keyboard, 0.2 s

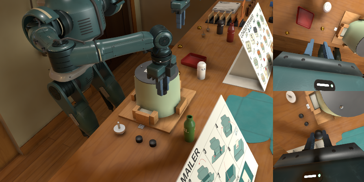R 41 562 749, 0 100 1, 64 -1 77, 26. L 163 505 1183, -1 100 1, -50 1 -86, 30. Base. Camera 761, -6 60 80, 100 10 0

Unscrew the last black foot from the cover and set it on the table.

R> a13 f33 s46 e16 x26
